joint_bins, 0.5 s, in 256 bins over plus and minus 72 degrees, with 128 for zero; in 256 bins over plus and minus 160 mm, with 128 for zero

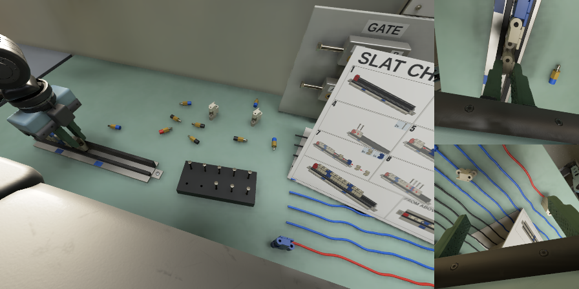R joints -7 79 60 107 88 -115 -51, 337 -575 156, 1 1 -100, -86 51 0, 110. L joints 102 92 -75 125 90 -88 -58, 357 444 58, 0 -1 -100, 100 -1 0, 13. Torso joints 391. Base. Head 17 54. Camera 189 21 434, 56 17 -81, 30 -95 0

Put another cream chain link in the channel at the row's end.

128 128 128 128 128 128 128 255 127 131 128 124 129 129 121 0 128 128 128 128 128 128
